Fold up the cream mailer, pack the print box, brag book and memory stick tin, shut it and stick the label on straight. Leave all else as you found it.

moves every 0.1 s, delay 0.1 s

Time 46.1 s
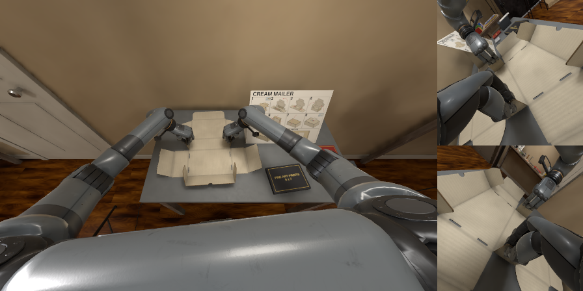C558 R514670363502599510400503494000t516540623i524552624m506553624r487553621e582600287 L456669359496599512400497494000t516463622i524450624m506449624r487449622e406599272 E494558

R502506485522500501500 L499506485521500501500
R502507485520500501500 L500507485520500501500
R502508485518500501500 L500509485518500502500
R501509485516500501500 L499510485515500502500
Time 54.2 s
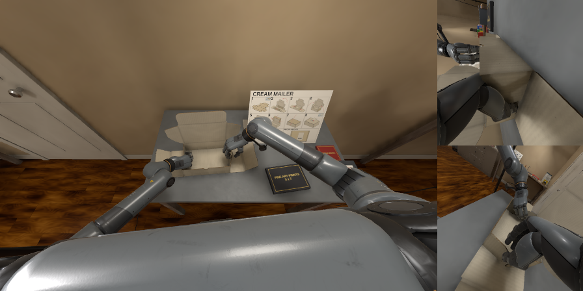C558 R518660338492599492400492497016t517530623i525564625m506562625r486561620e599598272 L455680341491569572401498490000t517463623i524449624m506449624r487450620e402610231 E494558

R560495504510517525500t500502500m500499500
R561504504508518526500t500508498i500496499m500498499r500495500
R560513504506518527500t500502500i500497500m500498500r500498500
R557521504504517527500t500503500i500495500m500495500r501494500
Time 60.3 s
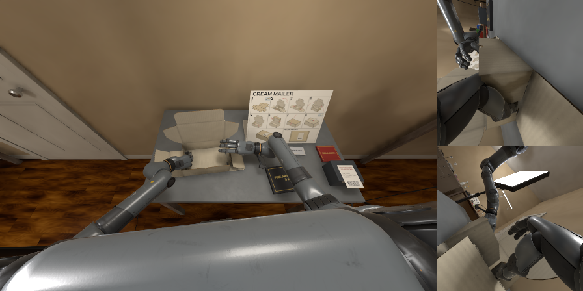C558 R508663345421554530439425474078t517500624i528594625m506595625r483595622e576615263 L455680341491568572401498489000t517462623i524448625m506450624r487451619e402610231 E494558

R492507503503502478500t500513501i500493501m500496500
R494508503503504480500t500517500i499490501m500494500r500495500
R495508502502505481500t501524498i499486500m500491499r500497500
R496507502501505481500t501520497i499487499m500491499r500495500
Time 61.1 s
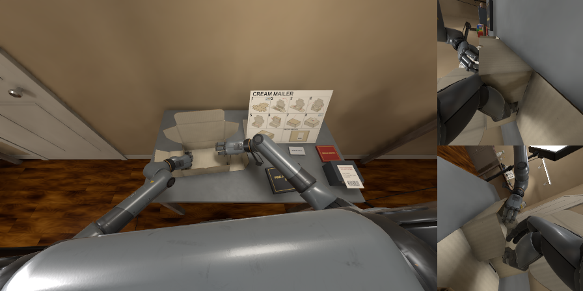C558 R506671347466585541406473480034t517526622i526575624m506579624r484582621e585613260 L455679341491568572401498489000t517462623i524448625m506450624r487451619e402610231 E494558

R500506501502505489500t500496501m500498500
R501506501501504492500t500503500i500498500m500498500r500498500e500501499
R501506501500503494500t500501500i500499500m500501500r500496500
R502505501501503495500t500508499i500496500m500499500r500495500
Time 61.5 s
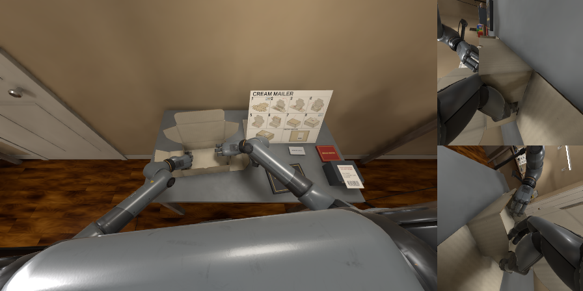C558 R507673347482588544402488486043t517518624i526577624m506578624r485577621e585613260 L455679341491568572401498489000t517462623i524448625m506450624r487451619e402610231 E494558

R502505501501502496500t500501500i500498500m500498500r500498500
R502504501500501497500t500504500i500496500m500493500r500495500
R502503501500501497500t500502500i500496500m500496500r500495500
R502503501500502497500t500506500i499493500m500494500
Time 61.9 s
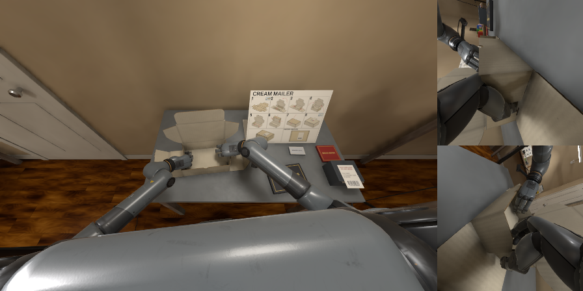C558 R508675347488588546401493488036t517521623i526573624m506574624r485572621e584614259 L455679341491568572401498489000t517462623i524448625m506450624r487451619e402610231 E494558

R503502500t500503500i500496500m500496500r500495500
R503502500500500500500t500505500i499494500m500493500r500495500
R503501501500499502500t500508500m500490500r500495500
R503501502500498503500t500503500i500496500m500496500r500495500
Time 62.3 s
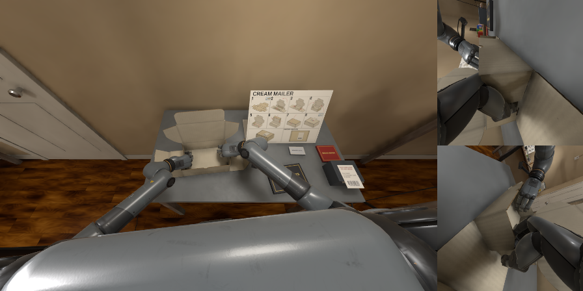C558 R509676347490588546401494489024t517526623i525567625m506567624r486566621e584613258 L455679341491568572401498489000t517462623i524448625m506450624r487451619e402610231 E494558

R503500502500498503500t500503500i500495500m500495500r500495500
R503500501499499502500t500503500m500495500r500495500
Ri500495500m500495500r500495500
R500501501500500501500t500504500i500495500m500495500r500495500
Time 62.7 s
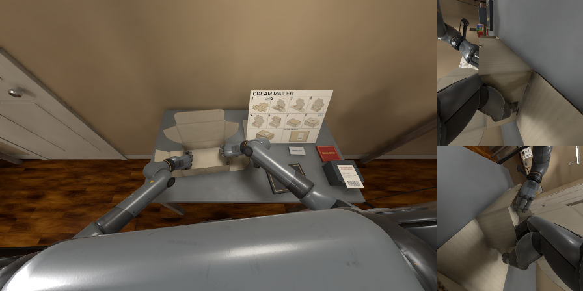C558 R511676347486588545401491487013t517531623i525562625m506560625r486560621e586612259 L455679341491568572401498489000t517462623i524448625m506450624r487451619e402610231 E494558

Rt500504500i500495500m500495500r500495500
Rt500504500i500495500m500495500r500495500
R500500500t500499500i500495500m500495500r500500499
Ri500495500m500496500r500500499
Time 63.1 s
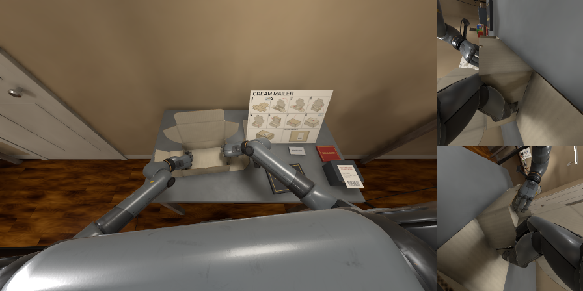C558 R510676347485588546401490487004t517534624i524556625m506554625r487556622e586612259 L455679341491568572401498489000t517462623i524448625m506450624r487451619e402610231 E494558

Rt501511497i500495498m500498499r500497499
Rt502523492i499491495m500496497r500497499
Rt504531487i499487493m500494496r500496498
R499501501500500499500t504527488i499489494m500491495r500494498
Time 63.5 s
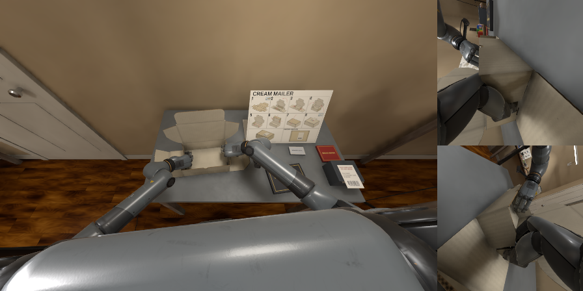C558 R511676347485588546401490487000t517537623i524551623m506554625r487557621e586612259 L455679341491568572401498489000t517462623i524448625m506450624r487451619e402610231 E494558

R499502501505501498500i499487494m500490495
R499504501510503496500r500495498
R500505501513504495500t504525489r500494497
R499506502512504496500
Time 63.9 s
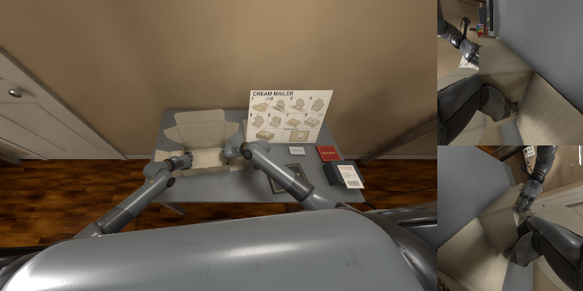C558 R510676347490583554401495489000t517538622i524551623m506554625r487557621e584614254 L455679341490568572401498489000t517462623i524448625m506450624r487451619e402610231 E494558

R499506503508503497500
R500506503
R501507503
R501508504
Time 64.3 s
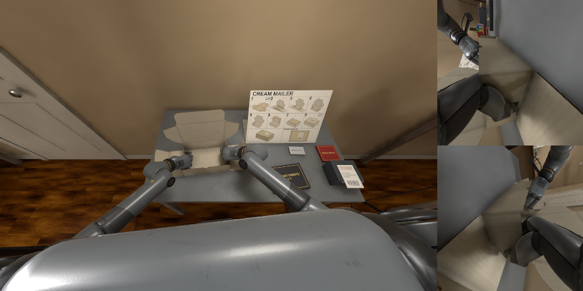C558 R510677348494578562400500491000t516538623i524551623m506554625r487556621e583616251 L455679342490568572401498489000t517462623i524448625m506450624r487451619e402610231 E494558

hold
hold
R501505504t502513495i499494497m500495497r500498499
R501502503t501500500i500499500m500499500r500500501
Rt500499500i500501500m500501500r500501500
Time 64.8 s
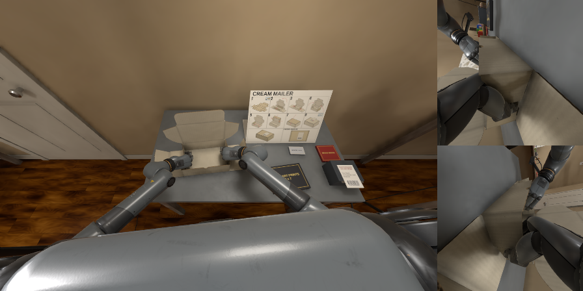C558 R510677348494578562400500491000t516537623i524551623m506554624r487556621e583616251 L455679342490568572401498489000t517462623i524448625m506450624r487451619e402610231 E494558

Rt500499500i500502500m500502500r500502500
Rt500499500i500503500m500503500r500502499
R500498500t500501500i500501500m500501500r500500499 Li499518492m500504498
R500483493t500495500i501507501m500507500r500505500
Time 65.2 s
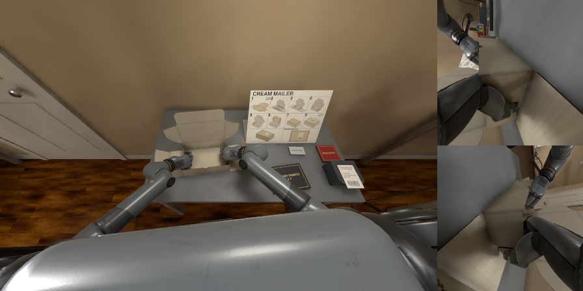C558 R511677348494578562400500492003t516535623i524553623m506556625r486558621e583616250 L455679341490568572401498489000t517462623i524448625m506450624r487451619e402610231 E494558

R501467486t501497500i500505501m500505500r500503500
R504461485498499501500t501492500i501511501m500509500r499508501e512494485
R508465488495499501500t501497500i500505501m500503500r500502500
R519474497488497502500t500493500i501509500m500507500r499507500
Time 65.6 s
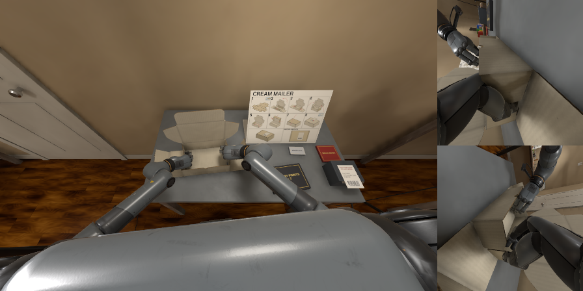C558 R512663342493579561400499491016t517530623i525561624m506564625r486564621e588613245 L455679341490568572401498489000t517462623i524448625m506449624r487451619e402610231 E494558

R530483504481495504500t500498500i500504500m500502500r500502500
R537491508479494505500t500494500i501507500m500506500r499506500e527478530
R540498508480495506500e518482524
R540504508482496508500e511487520
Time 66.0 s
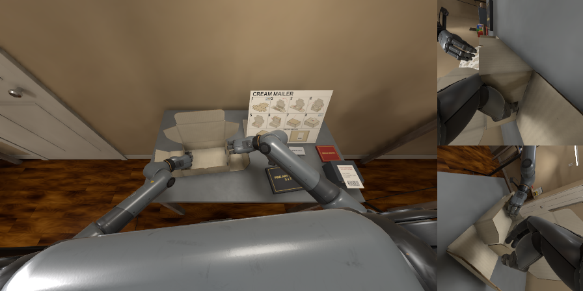C558 R525657342485591538402490485027t517525623i525569624m506569625r485569621e599605255 L454679341490568572401497489000t517462623i524448625m506449624r487451619e402610230 E494558

R536509508485497508500t500500501i500499500m500499500r500499500
R519517507491498505500r500499500
R502524507t500503500m500497500r500498500
R493527506t500504499i500499500m500499500
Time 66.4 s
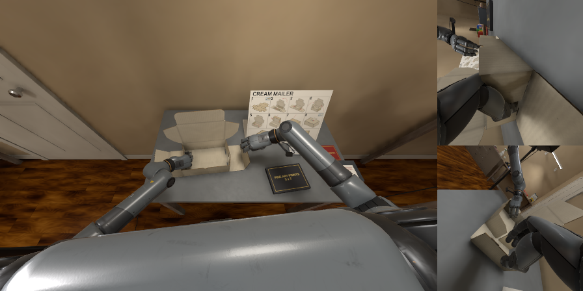C558 R536663344475595521404478484029t517524624i526569624m506569625r485569621e598604261 L454679341490568572401497489000t517462623i524448625m506449624r487451619e402610231 E494558

R492525506t501511498i500495499m500497499r501494500
R495515504t500504500i500496500m500495500r500496500
R499506502i500496500r500495500
Rt500500501i500497501m500496501r500495500
